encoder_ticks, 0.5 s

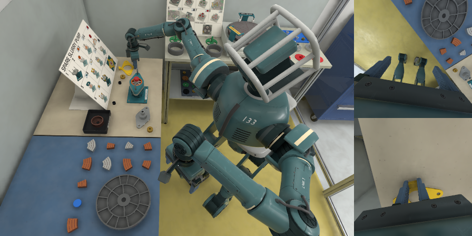R joints 64 114 -93 69 -70 70 -27, 125 -744 12, -1 1 -100, 37 93 0, 21. L joints 111 23 -83 95 -69 103 -104, 413 56 247, 0 0 -100, 0 -100 0, 110. Torso joints 299. Base. Camera 627 235 889, -42 -45 -79, -79 61 8
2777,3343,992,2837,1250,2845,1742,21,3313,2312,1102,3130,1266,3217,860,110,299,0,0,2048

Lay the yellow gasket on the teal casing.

2758,3365,1054,2854,1239,2888,1753,0,3313,2312,1102,3130,1266,3217,860,110,299,0,0,2048
